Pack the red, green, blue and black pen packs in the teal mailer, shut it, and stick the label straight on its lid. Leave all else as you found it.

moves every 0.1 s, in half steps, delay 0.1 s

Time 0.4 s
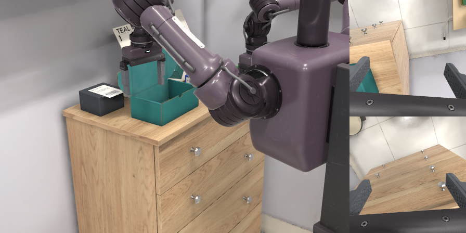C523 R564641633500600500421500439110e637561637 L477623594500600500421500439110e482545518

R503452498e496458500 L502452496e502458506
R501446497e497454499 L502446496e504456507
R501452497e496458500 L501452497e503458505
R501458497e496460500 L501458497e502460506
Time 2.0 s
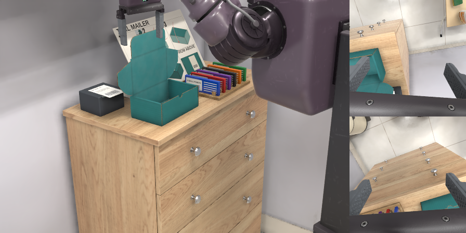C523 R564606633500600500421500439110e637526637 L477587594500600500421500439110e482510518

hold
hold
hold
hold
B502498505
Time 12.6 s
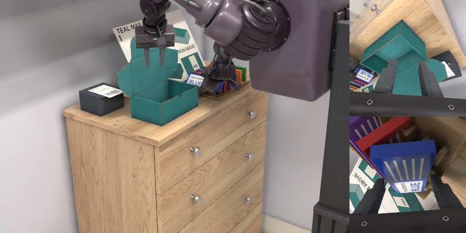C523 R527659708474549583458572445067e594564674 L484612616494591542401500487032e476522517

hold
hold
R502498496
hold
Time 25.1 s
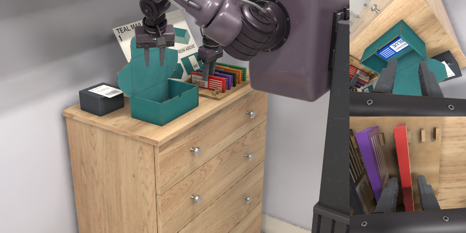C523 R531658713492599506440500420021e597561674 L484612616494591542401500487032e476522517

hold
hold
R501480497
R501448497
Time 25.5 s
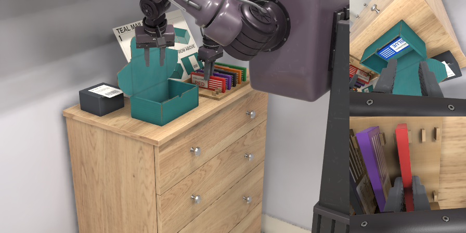C523 R531658713492599506440500420012e598561674 L484612616494591542401500487032e476522517

R500420493501496502500
R498404482503488501500
R490418463507476500500
R480456444510462501500e508474497
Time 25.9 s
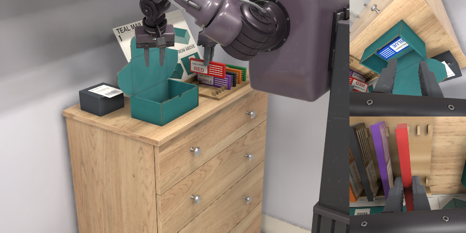C523 R530640711490599508445501417012e602555674 L484612616494591542401500487032e476522517

R474488434513452501500e503484498
R468496432513450501500e499490498
R463496436514450503500
R461496440514450503500
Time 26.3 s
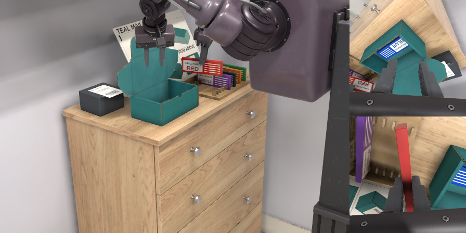C523 R522637696485598514482511402012e604550674 L484612616494591542401500487032e476522517

R457496442513450501500
R452494445513450501500
R448494446514450503500
R448496446514450503500e461486492
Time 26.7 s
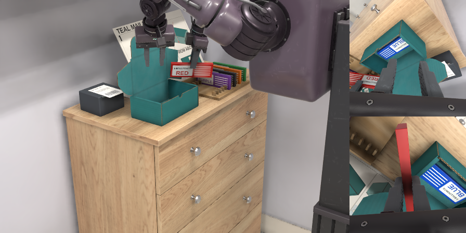C523 R513637685479596516516520403012e601549673 L484612616494591542401500487032e476522517

R448496446514450503500
R448494446514450503500
R449494447514450503500
R449494447514450503500
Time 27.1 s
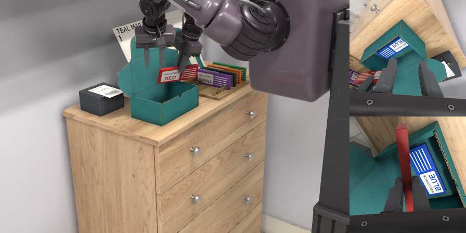C523 R501636674471594516550530419012e593547672 L484612616494591542401500487032e476522517

R454496451513456501500
R461496458511462502500
R474496471508474502500
R490496485
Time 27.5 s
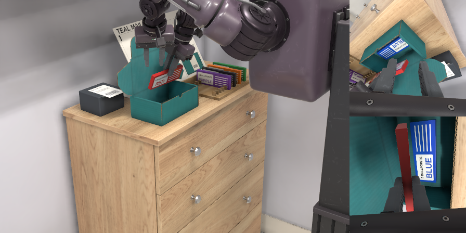C523 R492636664464592514572537442012e586546670 L483612616494591542401500487032e476522517

R500498496500498500500
hold
hold
hold
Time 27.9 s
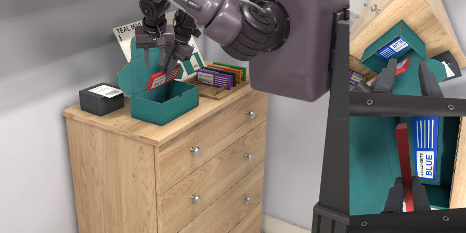C523 R491636664464592514574537444012e584546669 L484612616494591542401500487032e476522517

R499528503e486510497
R494560506e476526496
R493576507e472540497
R493574507e471540495
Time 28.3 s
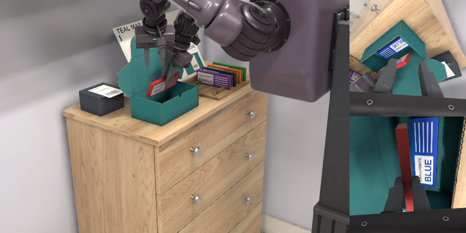C523 R489647665464592514574537444012e581550669 L484612616494591542401500487032e476522517

R495560503
R500542500
R501520497
R503506498
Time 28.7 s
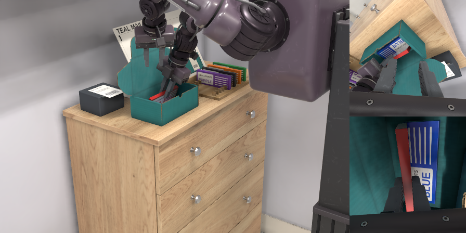C523 R489657666464592514574537444012e578556668 L484612616494591542401500487032e476522517

hold
hold
R501498497500500500520
hold
hold
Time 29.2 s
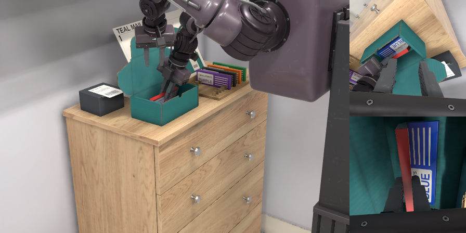C523 R489657666464592514574537444012e578556668 L484612616494591542401500487032e476522517

hold
hold
hold
R503498498499500498500
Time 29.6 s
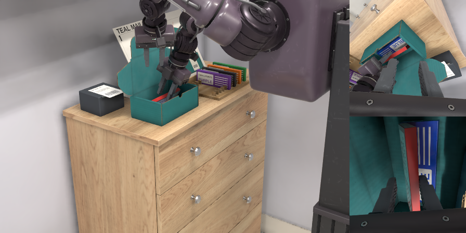C523 R489657666464592514574537444032e578556668 L484612616494591542401500487032e476522517

R509502492490500488500
R516508485481500474500
R521514484479500471500
R522514483481500474500
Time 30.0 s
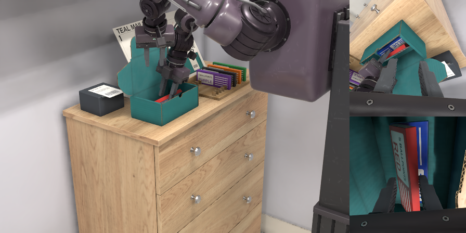C523 R491659663479598503578519441032e573557666 L484612616494591542401500487032e476522517

R521510484484500479500
R517500486489500486500
R511470491495500492500
R505436497e500462496
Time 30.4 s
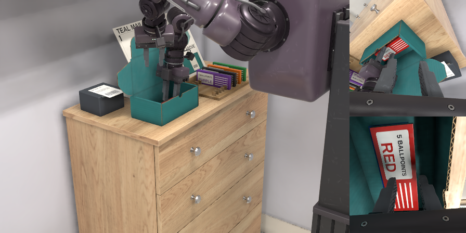C523 R494660661490599494580505440032e570558664 L483612616494591542401500487032e476522517

R507410503500504500500
R512404511500510500500
R525430531499526498500
R542464554499542498500
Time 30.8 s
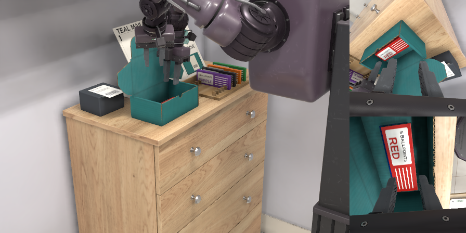C523 R496641663490599495576504435032e574548665 L484612616494591542401500487032e476522517

R549488564497548499500
R549498568498550501500
R548500567498550501500e539506515
R549498564499548498500
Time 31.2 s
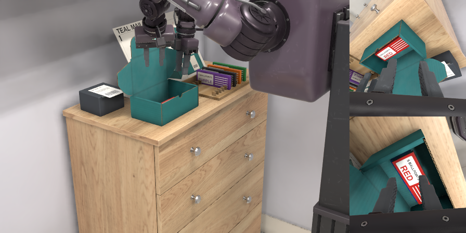C523 R506639678488599497547503412032e584548670 L484612616494591542401500487032e476522517

R547498562499548498500
R547500562500550500500
R549498564500550500500
R549498564500550500500
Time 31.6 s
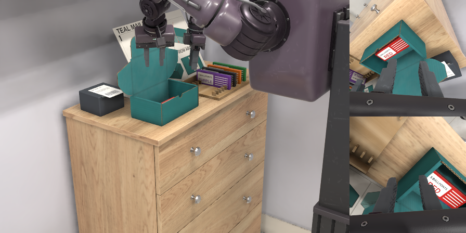C523 R517639692488599501510502401032e594550673 L484612616494591542401500487032e476522517

R549500564498550501500
R550500566497548499500e516502502
R553506571499548498500
R556514576500548500500
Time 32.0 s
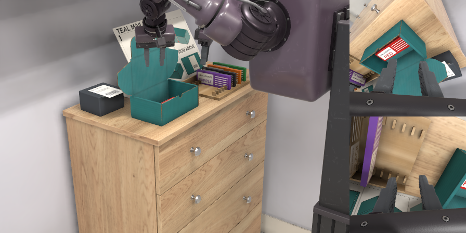C523 R528639707489599503473500404032e600551674 L484612616494591542401500487032e476522517

R560528578500542500500
R555532574500536500500
R545528559500528500500
R534520542500518500500
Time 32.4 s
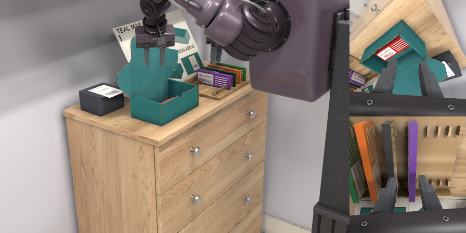C523 R540646725491599506444499417032e602556674 L484612616494591542401500487032e476522517

R518508520502508499500
hold
hold
R501498494
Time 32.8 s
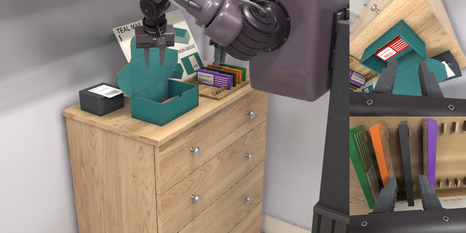C523 R543648729491599506440500420032e602558675 L484612616494591542401500487032e476522517

hold
hold
R501522497
R500544496
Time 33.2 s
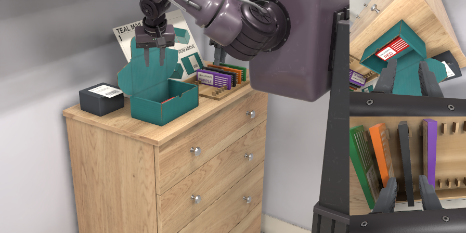C523 R543650729491599506440500420032e601559675 L484612616494591542401500487032e476522517

R500548496
R501536497500502500500
R501518497
R501504494500500500500
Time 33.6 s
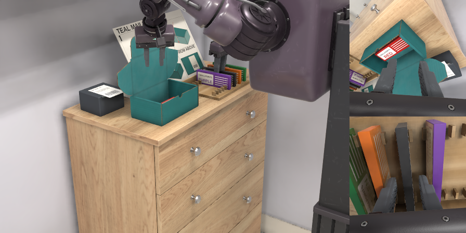C523 R543658729492599506439500421032e599563674 L484612616494591542401500487032e476522517

hold
hold
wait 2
R500496496
hold
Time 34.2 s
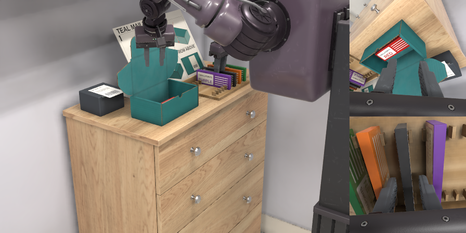C523 R543659729492599506439500420032e599563674 L484612616494591542401500487032e476522517

hold
hold
R502496496500500500477
hold
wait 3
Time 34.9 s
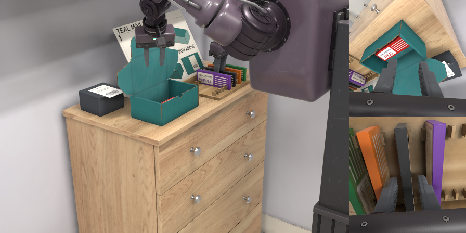C523 R543658729492599506439500420022e599563674 L484612616494591542401500487032e476522517

hold
R501480494
R501448494e498472497
R498418489502496499500
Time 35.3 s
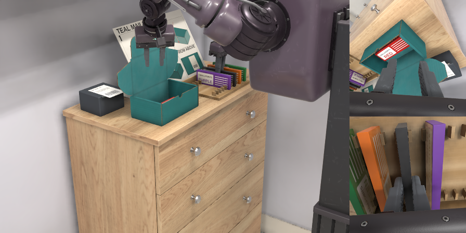C523 R543657729492599506439500420012e599562674 L484612616494591542401500487032e476522517

R495400477504488500500
R485418455507476500500
R473460429510462501500
R462488415513454501500
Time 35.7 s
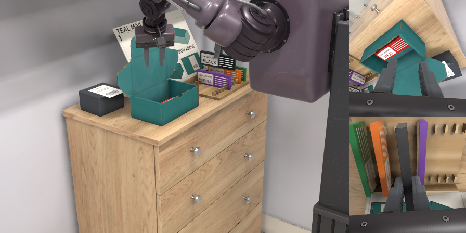C523 R541639724491599508448502415012e605553674 L484612616494591542401500487032e476522517

R456496414513450501500e512492500
R451496417513450501500e494488499
R447496418514450503500e487490499
R442496421514450503500e476496499
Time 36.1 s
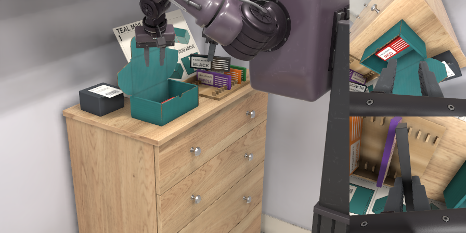C523 R530637704485598515487513402012e609550674 L484612616494591542401500487032e476522517

R439494425513450501500e463492498
R439496428511450502500e457490497
R434494428512450504500
R434494428514450503500
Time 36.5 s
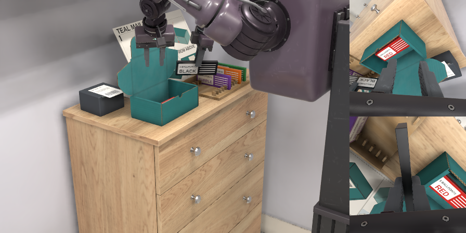C523 R518637691478596517520521404012e604549674 L484612616494591542401500487032e476522517

R436496427513450501500
R436496427513450501500
R436494427514450503500e442488485
R442494433512454504500
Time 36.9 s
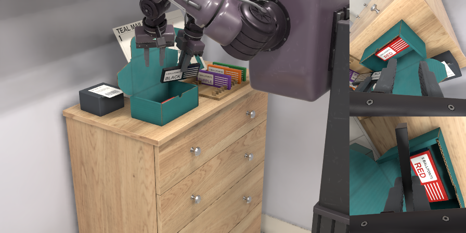C523 R503636675471594516554531422012e594547672 L484612616494591542401500487032e476522517

R453494442511460502500
R468496459508474502500
R486498483503490501500
R501498497500498500500
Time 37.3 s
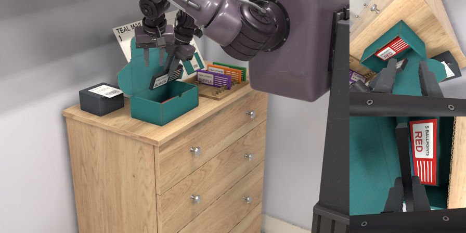C523 R492636663464592515573537443012e585545669 L483612616494591542401500487032e476522517

hold
hold
hold
R501498497
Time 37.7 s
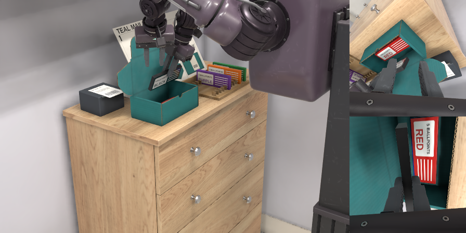C523 R492636663464592514574537444012e585546669 L484612616494591542401500487032e476522517

R502500499
hold
hold
hold
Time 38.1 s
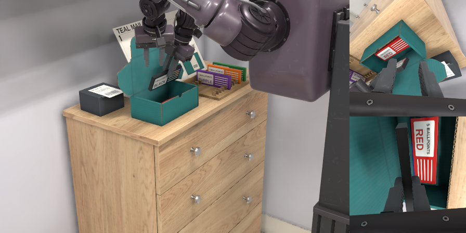C523 R492636663464592514574537444012e585546669 L483612616494591542401500487032e476522517

R497524502
R492550505
R491564508e476530496
R493562507e478526495
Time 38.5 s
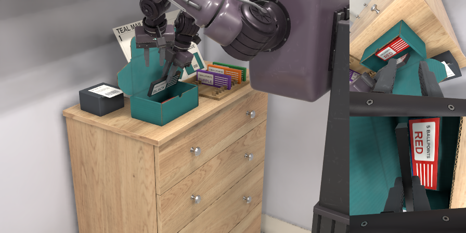C523 R490643664465592514574537444012e583549669 L484612616494591542401500487032e476522517

R497550502501500502500
R500536500
R503518498
hold
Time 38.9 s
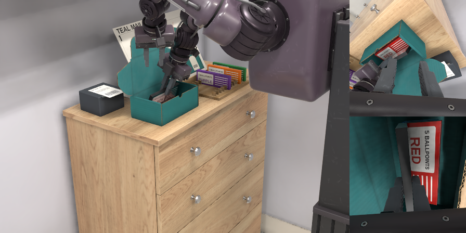C523 R489654665464592515574538444012e579554669 L484612616494591542401500487032e476522517

hold
hold
R502498499500500500520
hold
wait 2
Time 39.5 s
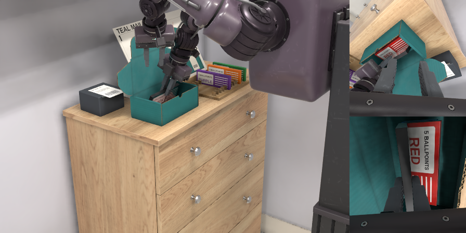C523 R489654665464592515574538444012e580554669 L483612616494591542401500487032e476522517

hold
hold
R502500496499500498500
R509504492489500486500
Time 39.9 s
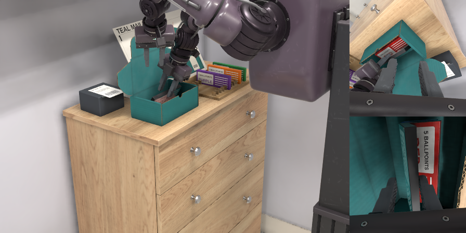C523 R489654665464592515574538444032e580554669 L484612616494591542401500487032e476522517

R517510486478500474500
R521514484479500471500
R521514481481500474500
R520508482484500479500
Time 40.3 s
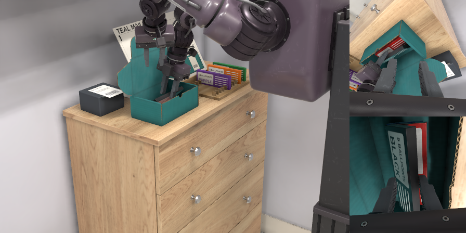C523 R492656663479598503578519440032e574555667 L484612616494591542401500487032e476522517

R517498486487500484500
R512468492
R507438500499502498500
R513416513499508498500e516456502
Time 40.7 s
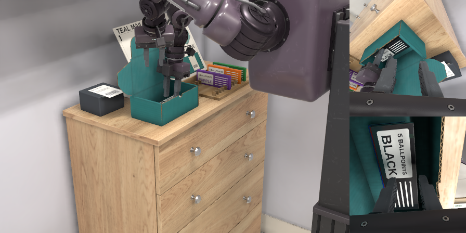C523 R495655660490599493579504439032e571555665 L483612616494591542401500487032e476522517

R524414530499518498500e528454506
R540444555500532500500
R555480574500546500500
R560498585499550498500
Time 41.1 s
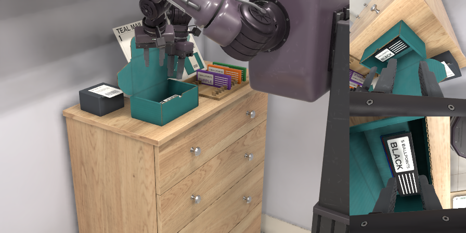C523 R500639667490599495570503429032e579547667 L483612616494591542401500487032e476522517

R561502587497550499500
R561500582497550499500
R559498581499552498500e537504509
R559498581500552500500
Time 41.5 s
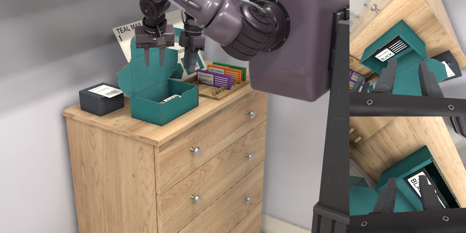C523 R513639686489599497538501407032e592549672 L484612616494591542401500487032e476522517

R559498581500550500500
R559500581499550498500
R559500583499550498500
R559500583500550500500
